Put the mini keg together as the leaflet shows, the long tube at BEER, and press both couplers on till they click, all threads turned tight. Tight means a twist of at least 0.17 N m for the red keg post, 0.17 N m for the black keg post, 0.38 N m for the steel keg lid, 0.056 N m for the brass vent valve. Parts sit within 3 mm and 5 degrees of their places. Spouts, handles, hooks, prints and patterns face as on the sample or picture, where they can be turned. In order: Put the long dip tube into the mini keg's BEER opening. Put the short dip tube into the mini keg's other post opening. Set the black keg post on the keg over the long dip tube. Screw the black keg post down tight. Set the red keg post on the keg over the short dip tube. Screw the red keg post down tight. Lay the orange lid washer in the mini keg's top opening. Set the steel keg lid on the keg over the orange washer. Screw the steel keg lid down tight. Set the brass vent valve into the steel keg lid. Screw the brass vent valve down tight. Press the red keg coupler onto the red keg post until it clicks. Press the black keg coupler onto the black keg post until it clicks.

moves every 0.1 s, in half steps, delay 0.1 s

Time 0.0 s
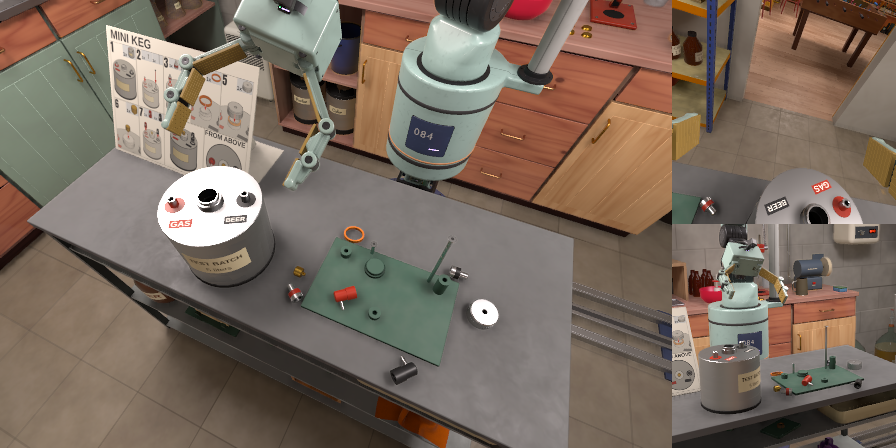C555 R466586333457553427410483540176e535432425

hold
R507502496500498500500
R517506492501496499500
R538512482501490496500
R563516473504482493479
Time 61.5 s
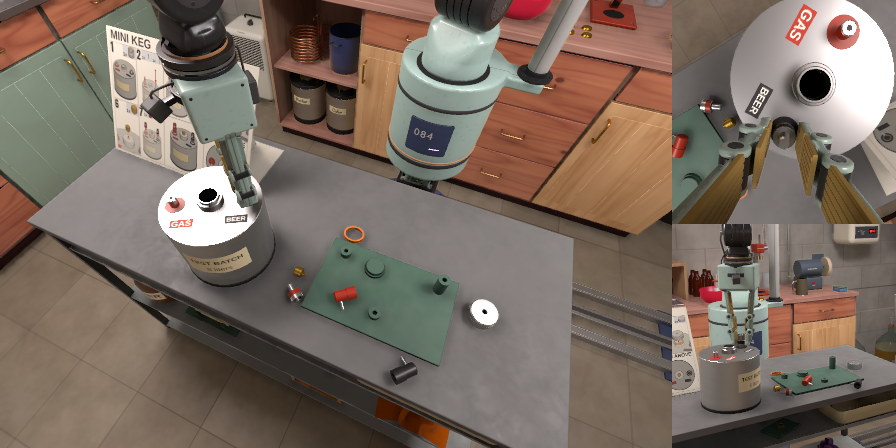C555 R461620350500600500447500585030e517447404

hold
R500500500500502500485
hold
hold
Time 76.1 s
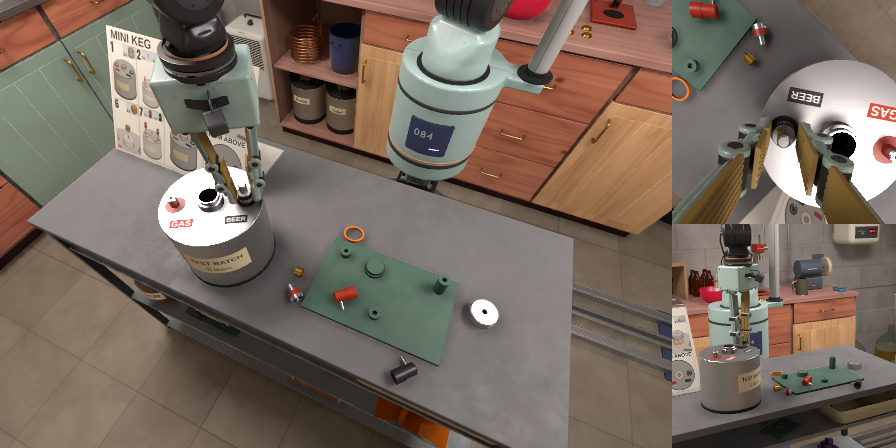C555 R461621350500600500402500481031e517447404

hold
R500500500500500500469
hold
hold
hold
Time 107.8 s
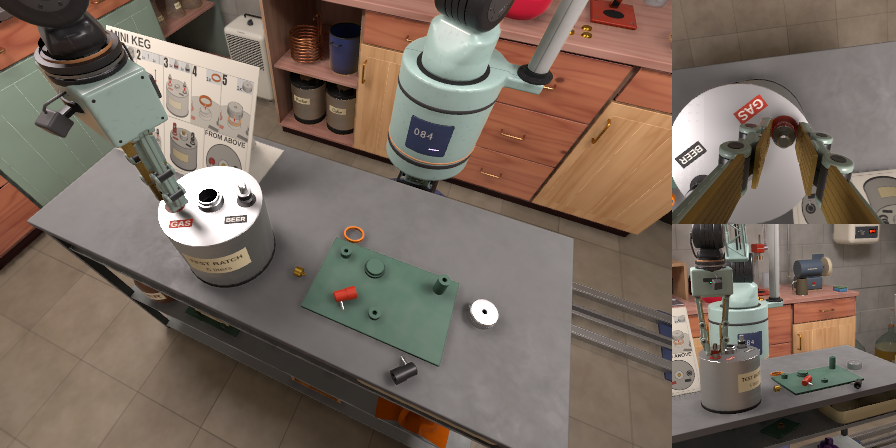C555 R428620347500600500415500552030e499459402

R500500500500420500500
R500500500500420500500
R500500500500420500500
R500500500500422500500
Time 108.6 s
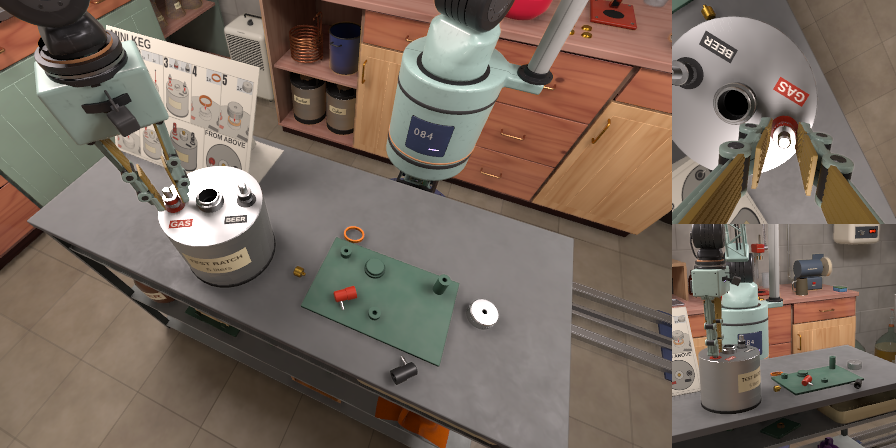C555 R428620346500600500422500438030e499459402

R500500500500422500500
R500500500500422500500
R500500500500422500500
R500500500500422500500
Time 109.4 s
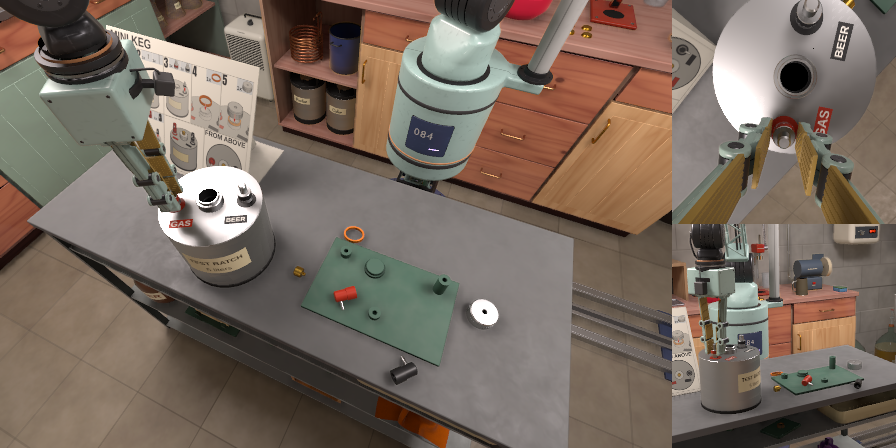C555 R428620346500600500523500403030e499459402

R500500500501422501500
R500500500500422500500
R499500501500422500500
R500500500500422500500
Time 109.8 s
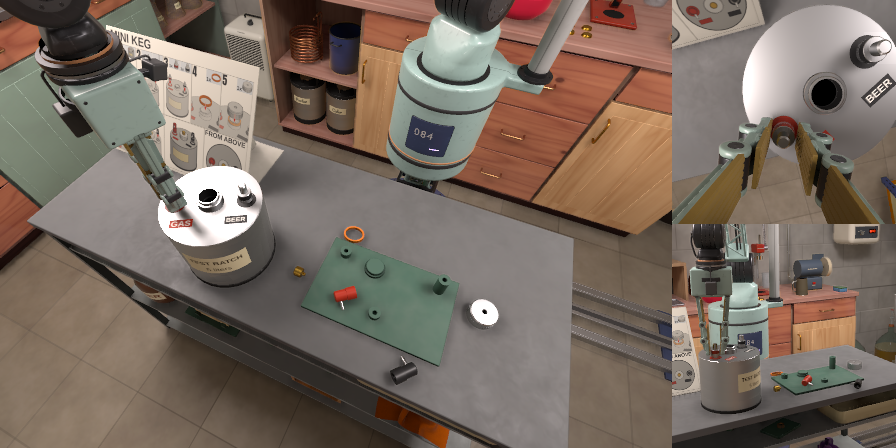C555 R428620347500600500579500439030e499459402

R501500499500420500500
R500500500500420500500
R500500500500422500500
R500500500500422500500
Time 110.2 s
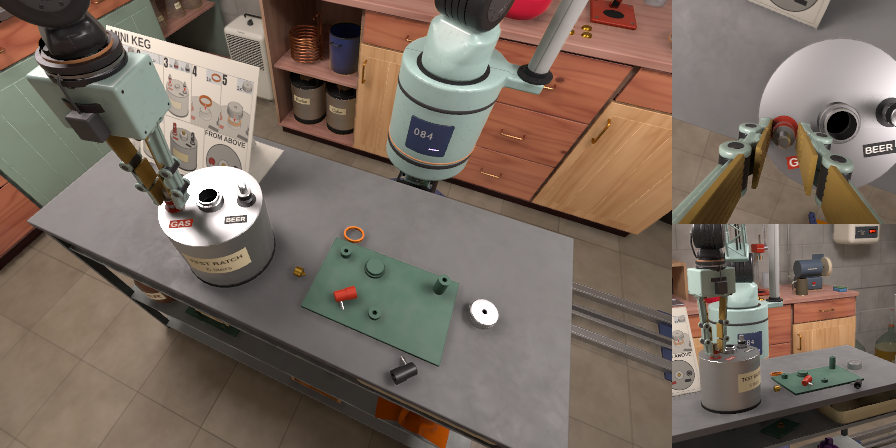C555 R428620347500600500600500495030e499459402

R500500500500420500500
R500500500500422500500
R500500500500422500500
R500500500500422500500
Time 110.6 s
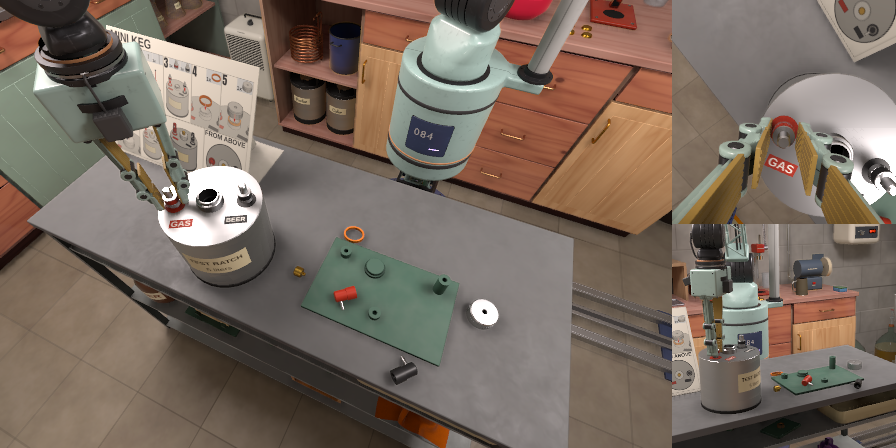C555 R428620347500600500589500546030e499459402

R500500500500422500500
R500500500500422500500
R500500500500420500500
R500500500500420500500
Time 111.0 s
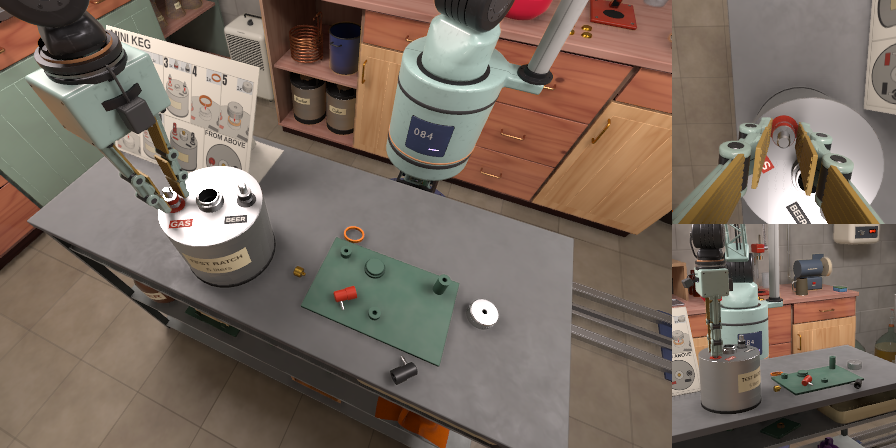C555 R428620346500600500540500591030e499459402

R500500500500422500500
R500500500500422500500
R500500500500422500500
R500500500500426500500
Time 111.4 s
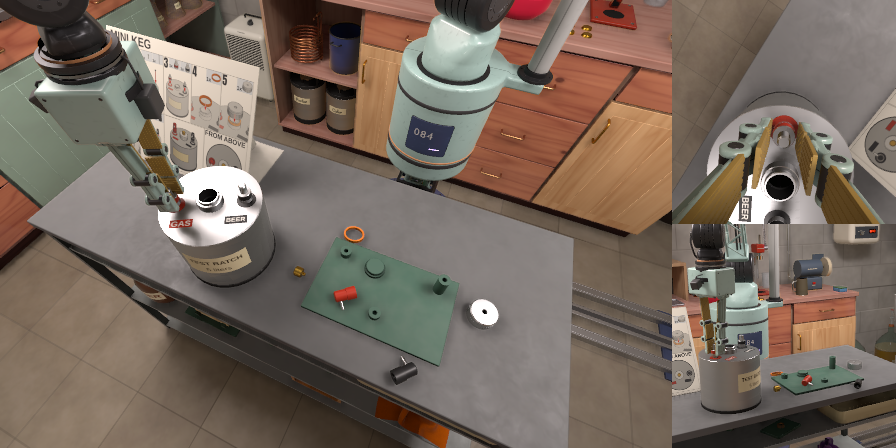C555 R428620347500600500488500599030e499459402

R500500500500454500500
hold
hold
R500500500500500500485
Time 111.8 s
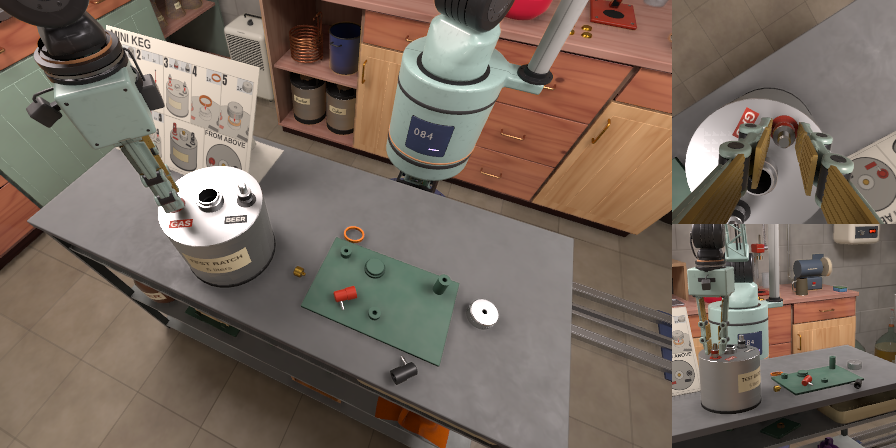C555 R428620346500600500455500589030e499459402

hold
hold
hold
hold
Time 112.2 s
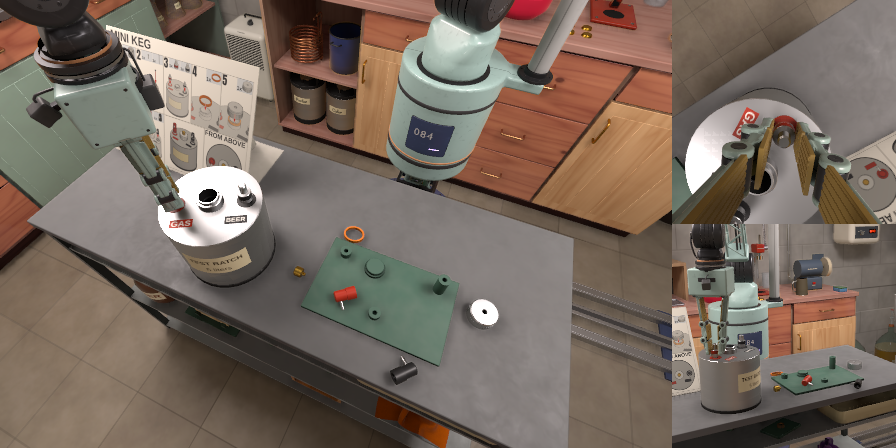C555 R428620346500600500454500589024e499459402

hold
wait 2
R500500500500534500500
R500500500500568500500
R500500500500580500500
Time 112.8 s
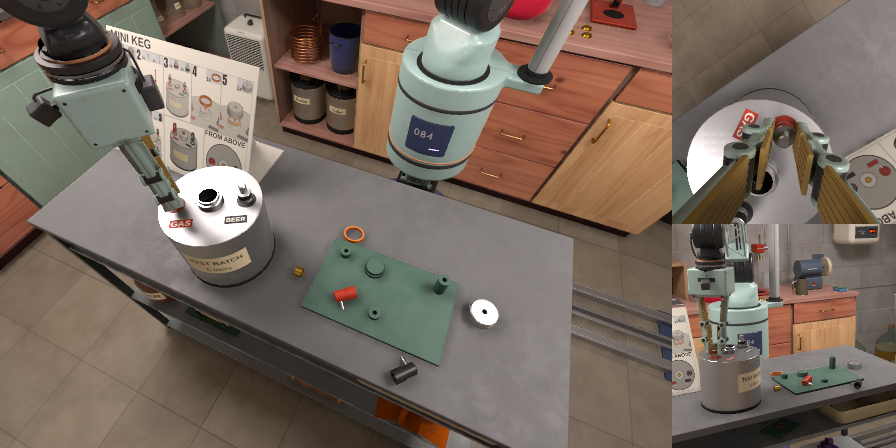C555 R428620346500600500471500596024e499459402

R500500500500580500500
R500500500500578500500
R500500500500578500500
R500500500500580500500
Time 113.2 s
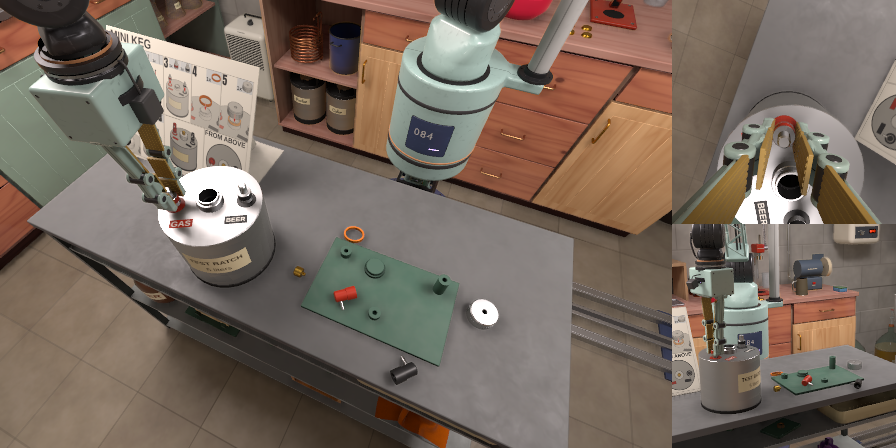C555 R428620346500600500530500595024e499459402

R500500500500578500500
R500500500500578500500
R500500500500578500500
R500500500500578500500
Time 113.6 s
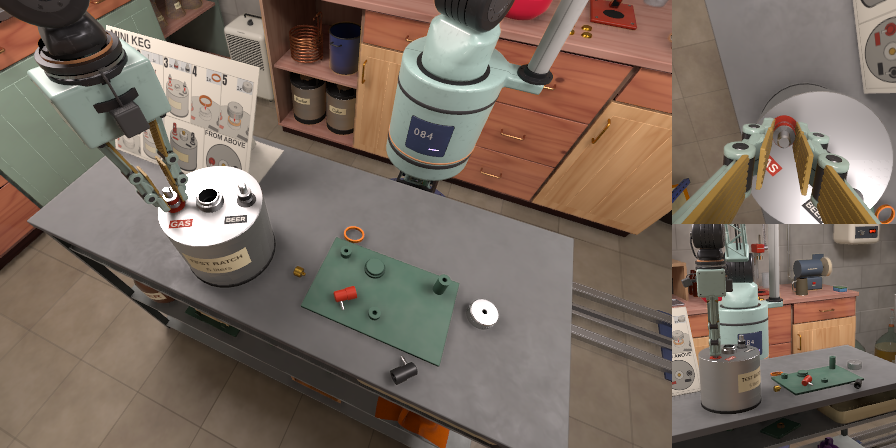C555 R428620346500600500574500567024e499459402

R500500500500580500500
R500500500500580500500
R501500501500578500500
R501500501500578500500
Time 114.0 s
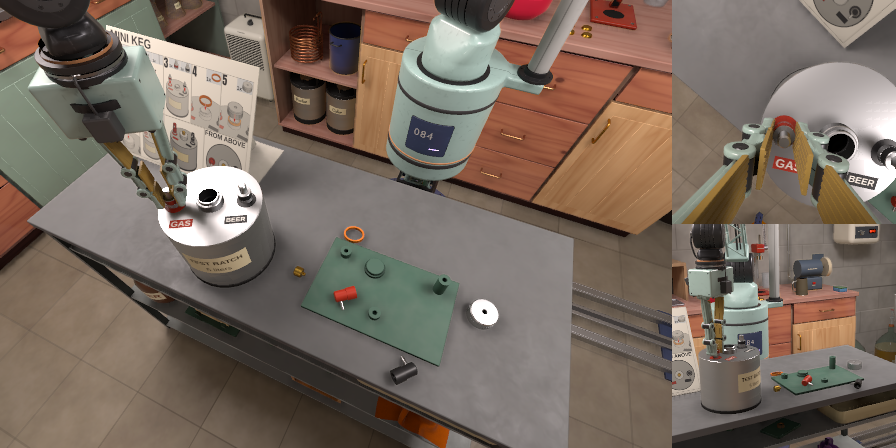C555 R428620346500600500600500505024e499459402

R501500501500578500500
R501500501500580500500
R501500501500580500500
R501500501500578500500
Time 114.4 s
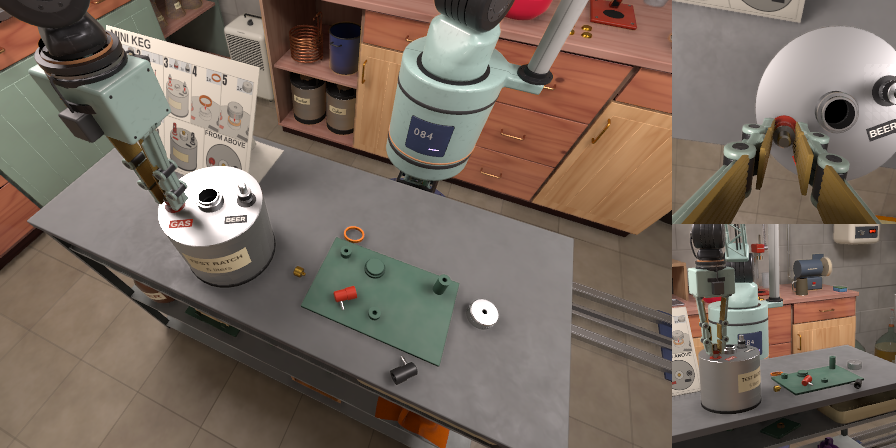C555 R428620346500600500585500447024e499459402

R501500501500578500500
R501500501500578500500
R501500501500580500500
R501500501500580500500
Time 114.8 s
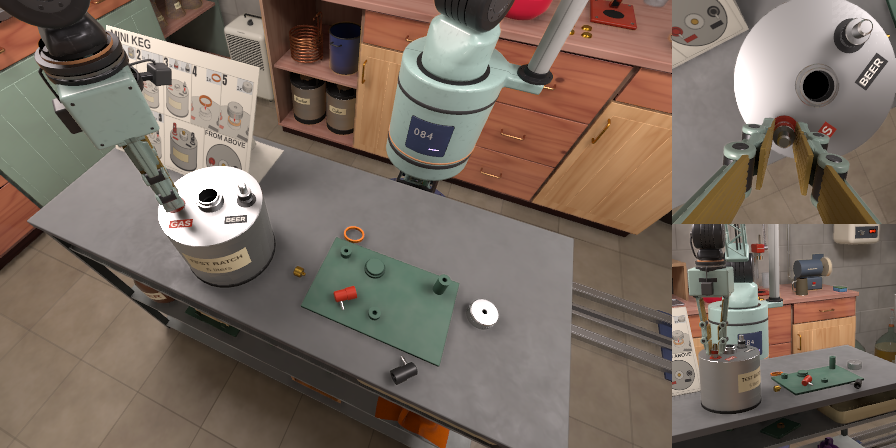C555 R428620346500600500547500412024e499459402

R501500501500578500500
R501500501500578500500
R501500501500578500500
R501500501500578500500
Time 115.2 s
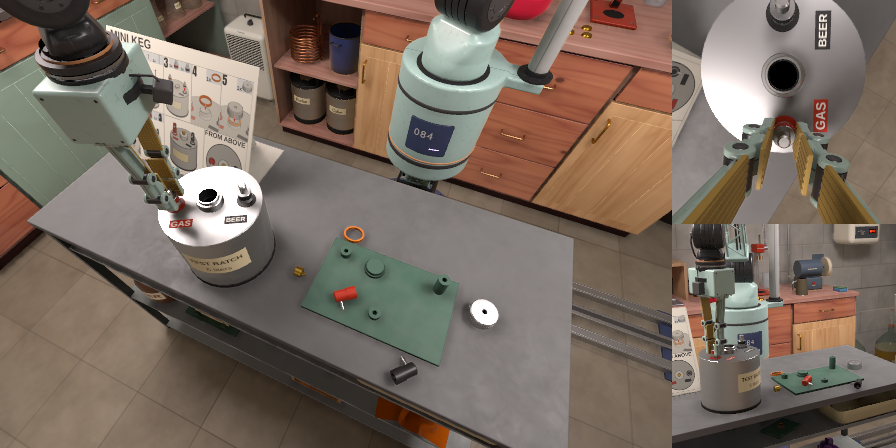C555 R428620346500600500488500401024e499459402

R501500501500580500500
R500500500500580500500
R500500500500578500500
R500500500500578500500
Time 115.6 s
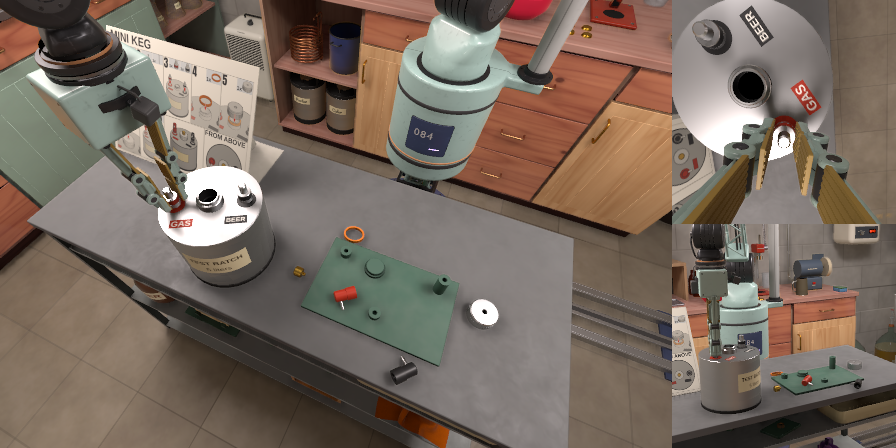C555 R428620347500600500428500430024e499459402

R500500500500580500500
R500500500500578500500
R500500500500578500500
R500500500500578500500
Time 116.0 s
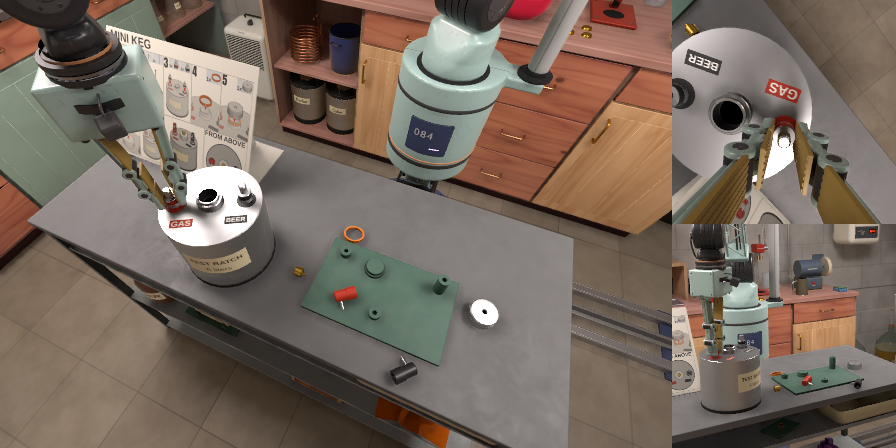C555 R428620347500600500403500476024e499459402

R500500500500580500500
R500500500500580500500
R500500500500578500500
R500500500500574500510
